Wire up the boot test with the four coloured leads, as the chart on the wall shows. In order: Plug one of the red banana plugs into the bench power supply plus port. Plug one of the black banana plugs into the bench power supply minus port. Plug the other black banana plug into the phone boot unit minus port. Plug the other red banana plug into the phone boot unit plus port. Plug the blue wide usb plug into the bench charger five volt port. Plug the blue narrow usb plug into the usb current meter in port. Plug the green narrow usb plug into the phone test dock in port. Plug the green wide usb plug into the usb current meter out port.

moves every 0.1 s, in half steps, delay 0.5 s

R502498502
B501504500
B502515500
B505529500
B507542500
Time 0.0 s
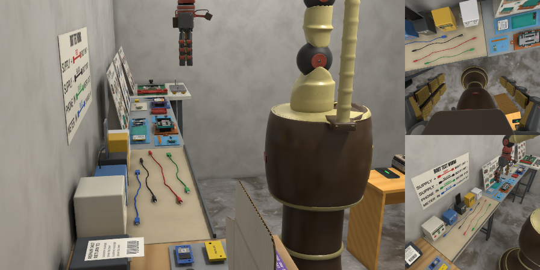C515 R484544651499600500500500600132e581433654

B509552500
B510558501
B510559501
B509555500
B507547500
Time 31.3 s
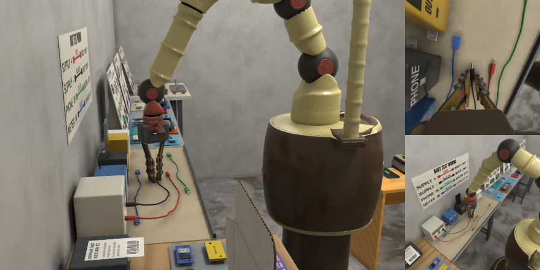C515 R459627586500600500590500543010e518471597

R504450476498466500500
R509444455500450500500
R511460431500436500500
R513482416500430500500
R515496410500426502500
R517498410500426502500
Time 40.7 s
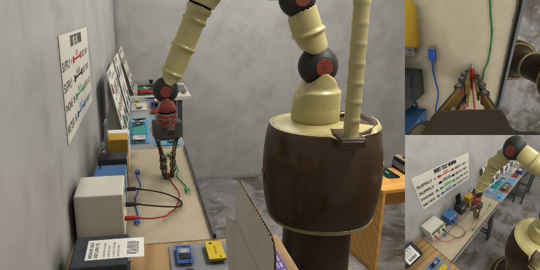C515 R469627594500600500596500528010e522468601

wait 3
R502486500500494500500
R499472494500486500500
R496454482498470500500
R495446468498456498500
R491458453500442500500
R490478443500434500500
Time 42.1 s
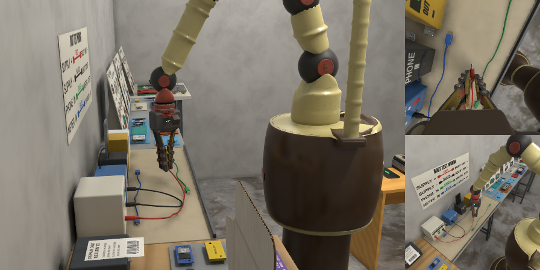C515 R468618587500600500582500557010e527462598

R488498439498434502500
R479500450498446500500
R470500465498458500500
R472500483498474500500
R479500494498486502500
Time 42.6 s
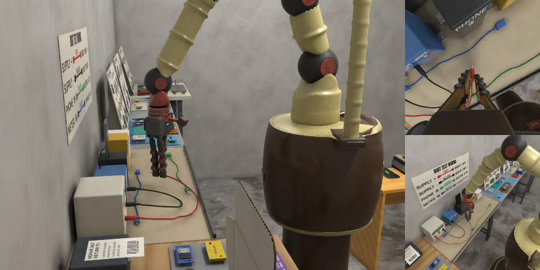C515 R465617569499600501531500595010e527464588

R490498499
hold
R502494502500500500500
hold
hold
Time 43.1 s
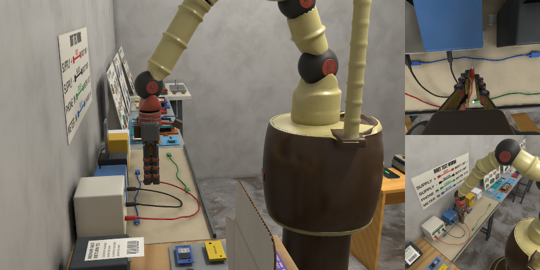C515 R459618557498600500487500599010e524468582

R488498499
R478498498
R474498497
R476498498
R480494498
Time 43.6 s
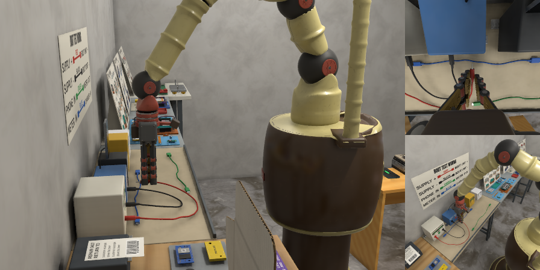C515 R458617557498600499484500599010e523468582

R488496501
R492496501
hold
hold
hold
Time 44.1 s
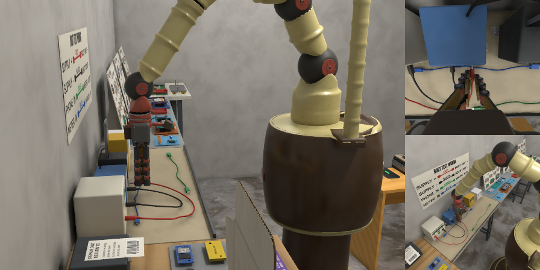C515 R452618556498600500484500599010e520471582

R494496501
R488494499
R482492500
R480490498
R476490498
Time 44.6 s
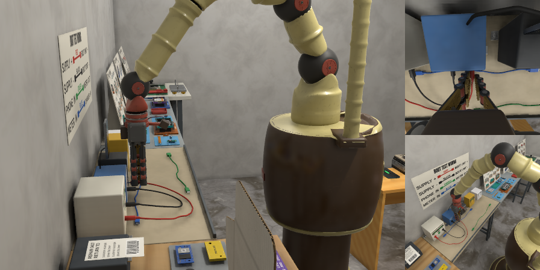C515 R450618556498600499484500599010e519472582

R474490497499500506500
hold
hold
R490492499
R498494500
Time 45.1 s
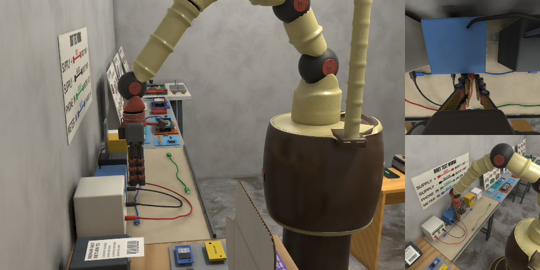C515 R449617556500600500484500599010e518473581

R504496502
R508498501
hold
hold
R506496503500500500514
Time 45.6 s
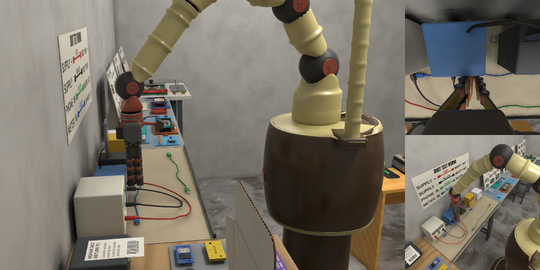C515 R448617555500600500484500599010e517474581

hold
hold
hold
hold
R504496502
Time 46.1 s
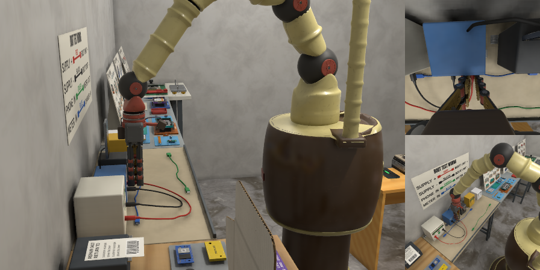C515 R448618555497600499484500599010e519472582

hold
hold
R506490503500500498500
R515478505500504498500
R525462511500514498500
R536448522500526496500
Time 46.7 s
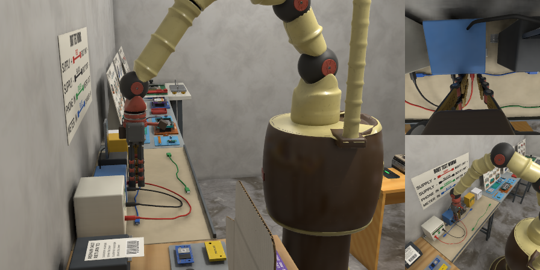C515 R449617556497600499484500599025e519472582

R532452541496542496500
R514474561494558499500
R499496572492568499500
R492504575492570501500
R490502575492570503500
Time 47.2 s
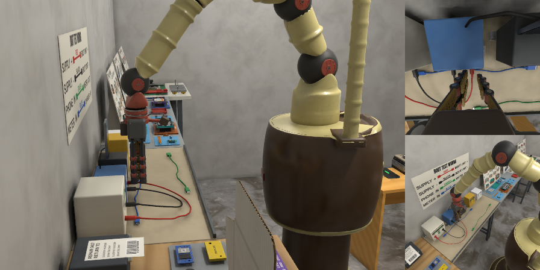C515 R451614556498600500488500599024e522469583

R493498573494570505500
R496500575495570507500
R494500575495570509500
R489506573497568506500
R483516568499566506500
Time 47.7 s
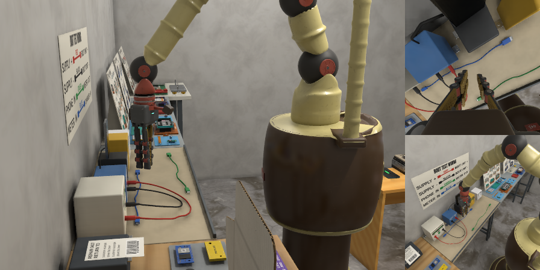C515 R454609572498600494540506592024e525463593

R477530555501556506500
R473542535500540504500
R474542519500524502500
R481532510502512502500
R490516505
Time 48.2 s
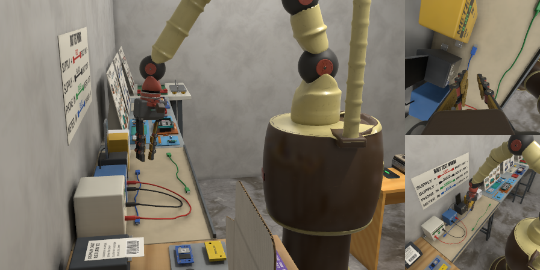C515 R451610591488599492586514549024e527461603

hold
hold
R504498502500500500500
hold
R500502502498502500500
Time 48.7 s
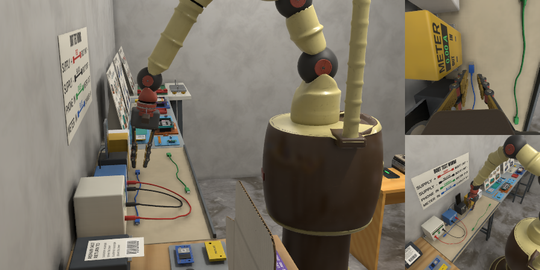C515 R444620600484599497597517517024e520468606

R498510504498504500500
R498518504
R500522504500502500500
R500518502
R502512502
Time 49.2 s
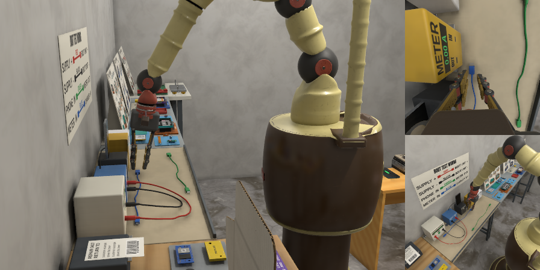C515 R444621600483599497597517517024e519469606

R502506502
hold
hold
R502504502500500502476
hold
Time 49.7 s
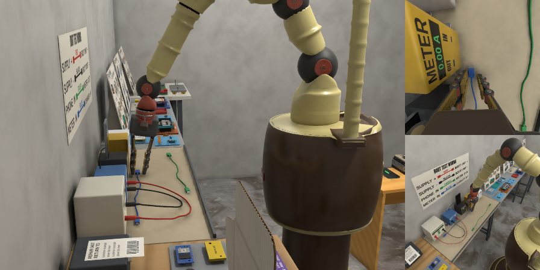C515 R443626600484599497597517515024e516472606

hold
hold
hold
hold
hold
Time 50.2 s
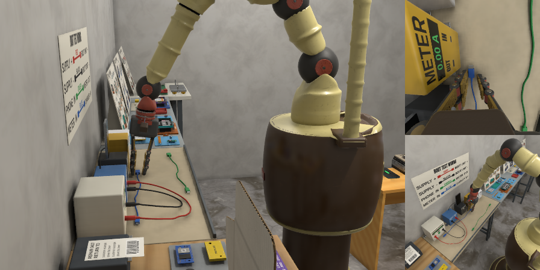C515 R443626600483599497597517515024e516472606

hold
hold
hold
R502488504500496496500
R507470507501490492500
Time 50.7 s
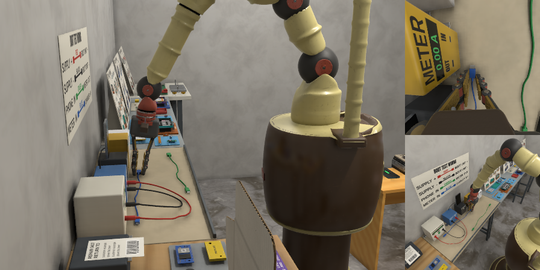C515 R444626601483599497597517515016e516472606

R511436513502480484500
R519414526504472477500
R513424565504470479500
R505456606505470485500
R497482631501472492500
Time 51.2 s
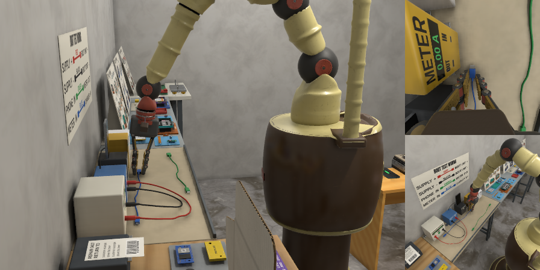C515 R444625601485599497597515517015e516472606

R492494636502476498500
R494498635502478500500
R495498631502476502500
R497498627502470502500
R498496615502460502500
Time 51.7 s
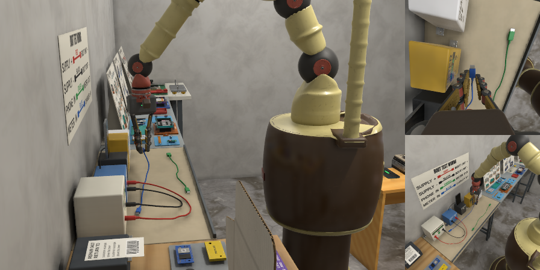C515 R446610617499600499591501541015e520466612

R506498576502446502500
R512496537502434504500
R515496510504428504500
R516494502502426502500
R514498503500426502500
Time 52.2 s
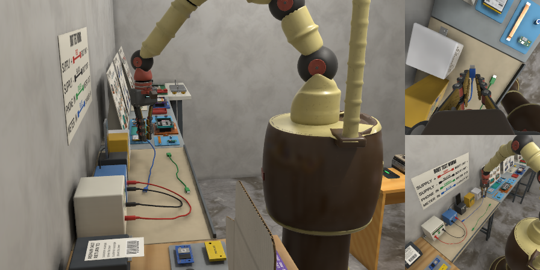C515 R444610652500600499579501562015e518469630

R508504503500428502500
R490518499500440502500
R475530495500454502500
R471528493500472502500
R479518494500486502500
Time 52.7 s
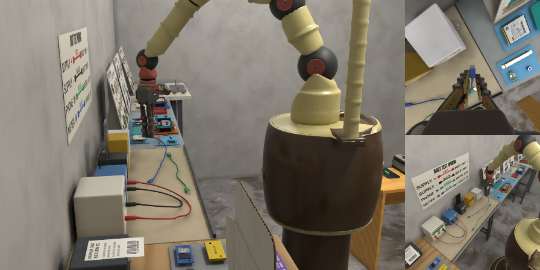C515 R446610660498600500528501596015e520469635

R492504497
hold
hold
hold
hold
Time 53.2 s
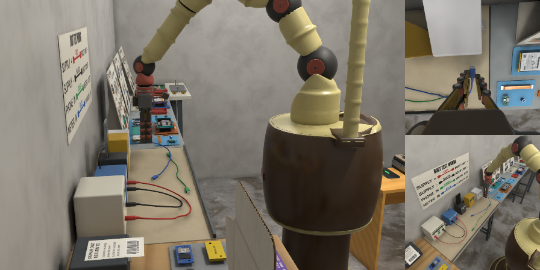C515 R441617660498600499485501599015e516474636

hold
hold
R502496496
hold
hold
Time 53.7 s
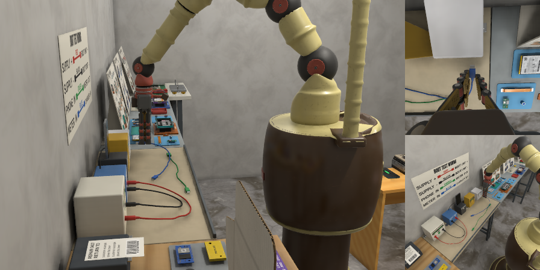C515 R441617660497600499484501599015e515475636

hold
R492496499
R482494498
R477494496
R479496494502498500500
R481494494
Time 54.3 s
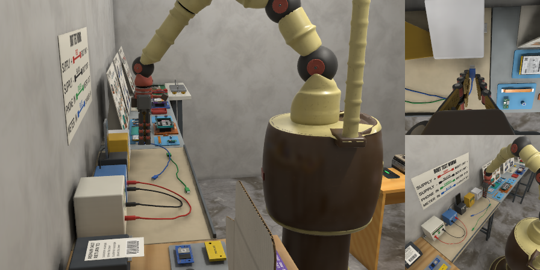C515 R441617659497600499484501599015e515475636

R483492496
R484492498
R482492498
R476490496
R471490495
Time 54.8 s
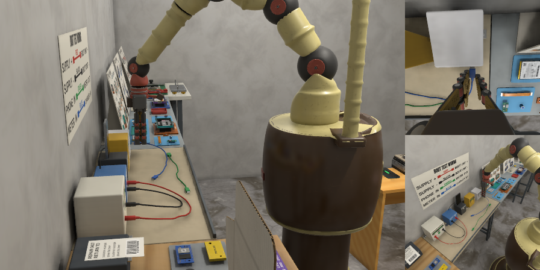C515 R436617659498600499484500599015e513477636

hold
hold
hold
R494494499
R500496498
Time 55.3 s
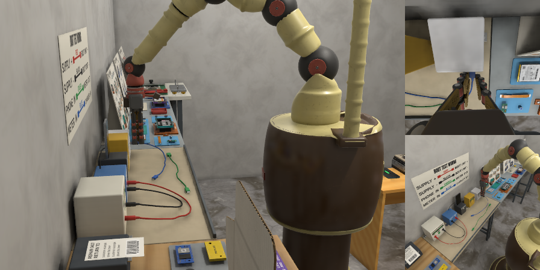C515 R435616659500600500483500599015e511479635

R504498500
R508498499
hold
hold
R508498499500500498513
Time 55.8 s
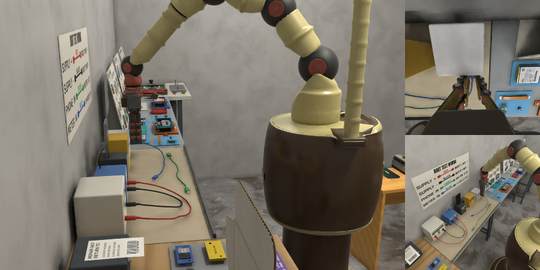C515 R433616658500600500483500599015e510480635

hold
hold
hold
hold
hold
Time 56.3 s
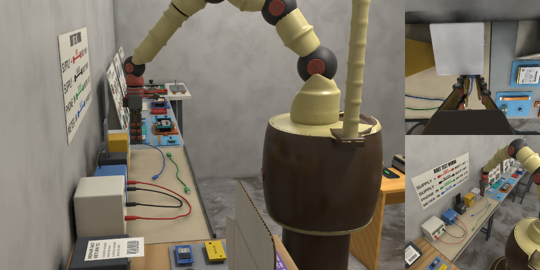C515 R433616658497600500483500599015e512478635

R502494498
R506480499500498500500
R514464497500494498500
R527452473500480498500
R538450442500464496497
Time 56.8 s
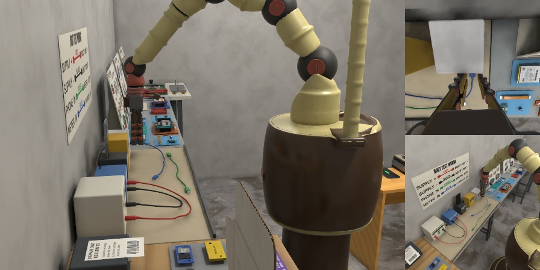C515 R434617658498600500483500599028e512478635

R545468407502452498500
R546492383500444498500
R547506370500442498500
R545504371498440498500
R545504373498440500500
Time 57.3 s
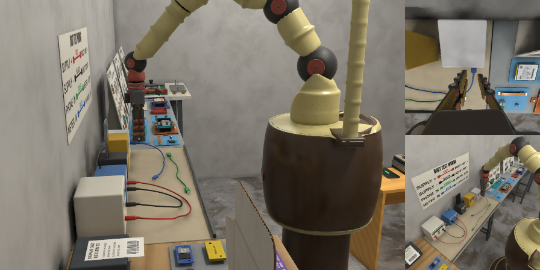C515 R436611657499600499477500597028e515474634

R545504375498442500500
R542510385498446500500
R536518402498450498500
R527536429498462498500
R517548454496474500500
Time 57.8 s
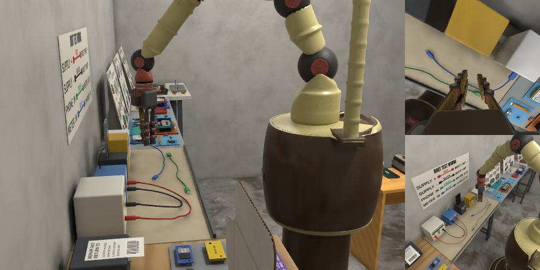C515 R448608627500600500433500574025e522464618

R510544479496484500500
R505530491498492500500
R504512498
hold
R502496502
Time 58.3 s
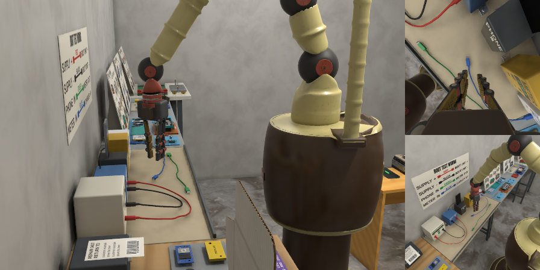C515 R458612600500600501408500538025e524463604

hold
hold
hold
R502498504
hold
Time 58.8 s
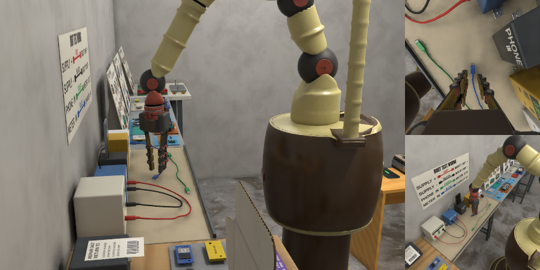C515 R459621595500600500404500529025e521467602

R502496504
hold
R502496502500498500500
R502498502
R500502500500502500500
R498510496500504500500
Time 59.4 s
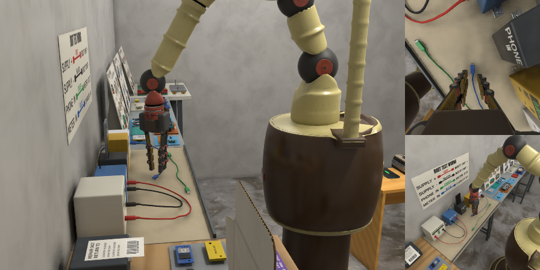C515 R459621596500600500404500529025e521467602

R499518494500504500500
R500522498
R500520500
R502514502
R504506502
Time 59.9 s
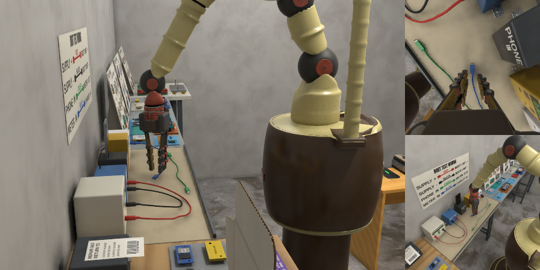C515 R459622596500600500404500529025e521467602

hold
hold
R502502502500500500475
hold
hold
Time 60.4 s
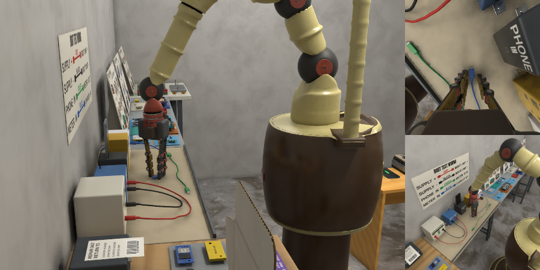C515 R458627595501600500405501530025e518471601

hold
hold
hold
hold
hold
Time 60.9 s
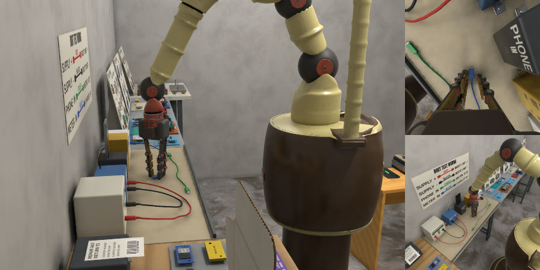C515 R458627595500600500405500530025e518471601

hold
hold
hold
hold
R505486506500504500500
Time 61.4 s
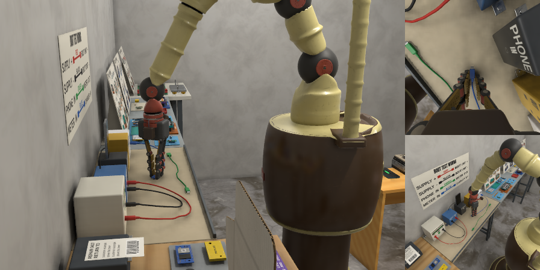C515 R458627595500600500405500531012e518471601

R503472510500512500500
R496452521500526500500
R492444535500538498500
R487456554498552500500
R487478568498564500500
R488492574500568500500
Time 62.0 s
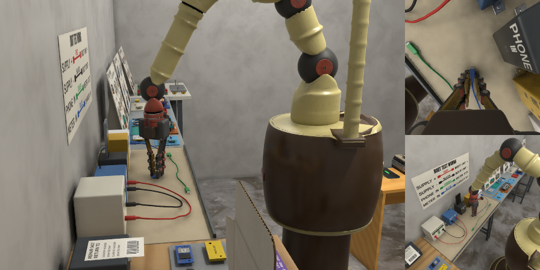C515 R459626595500600500405500533012e518471601

R488496574500566502500
R487496570500564502500
R487496566500562502500
R477498551502552502500
R469502533502540502500
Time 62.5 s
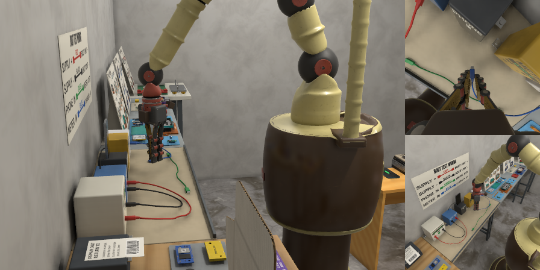C515 R456617608500600499429501570012e522466608

R469502515502524500500
R478500504500512500500
R490498499
hold
R504496500500500502500
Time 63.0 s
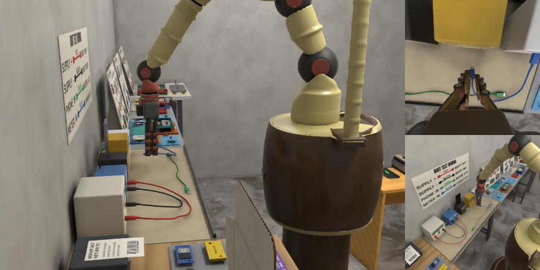C515 R450617624498600499476501597012e520467617

hold
Re482502500
hold
hold
R490496499
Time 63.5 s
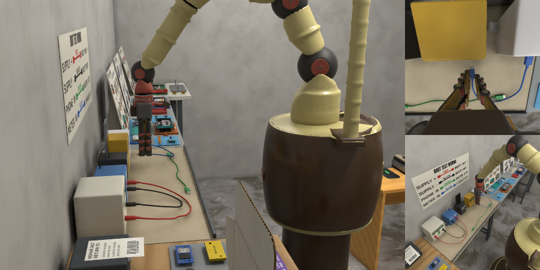C515 R446617625498600499484501599012e517470618

R480496498
R476496496
R476498498
R478494498
R482494498
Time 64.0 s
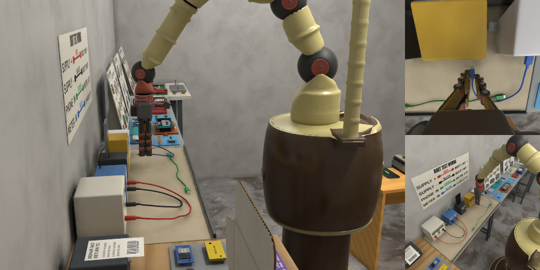C515 R446617625498600499484500599012e517469618

R486494497
R482492498
R478492498
R476490498
R480490498
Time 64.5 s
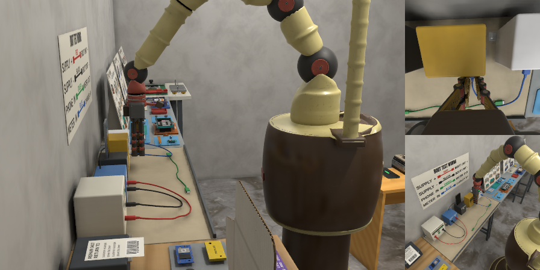C515 R439617624498600499484500599012e514472618

R482492498501500506500
hold
hold
R490494501
R498496500
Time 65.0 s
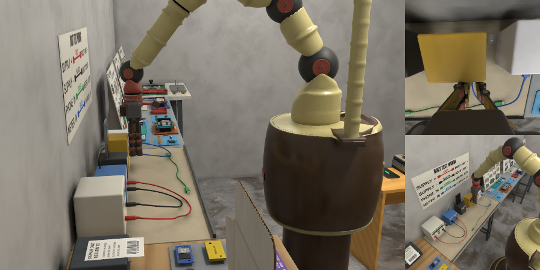C515 R438617624500600499484501599012e512474617

R504498502
R508498501
hold
hold
R506498501500500498513
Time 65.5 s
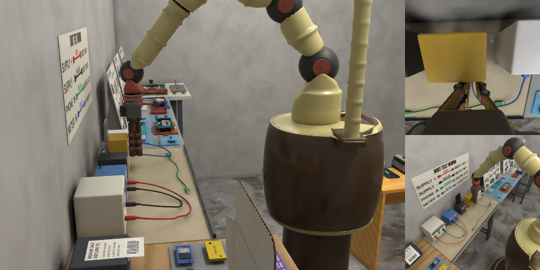C515 R438617624499600500484500599012e512474617

hold
hold
hold
hold
hold
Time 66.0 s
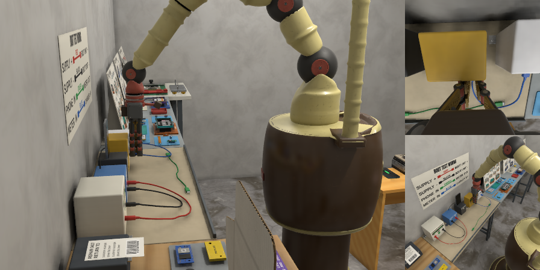C515 R438617624497600500484500599012e513472617

hold
hold
R502494502
R508482501500496500500
R516466498500490498500
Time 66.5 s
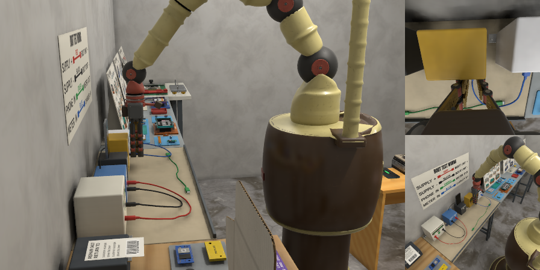C515 R439617624498600499484500599024e513472617

R533452485502476496500
R549450467502460496500
R562466437500444498500
R572488414500432498500
R575502404500428498500
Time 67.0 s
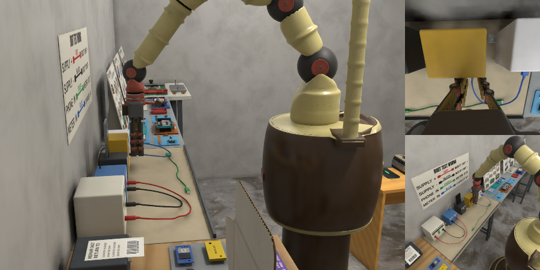C515 R439615624498600500482500598025e514472617

R573502404498426498500
R575504406498426498500
R575502406498426498500
R577502406498428498500
R573502408498428498500
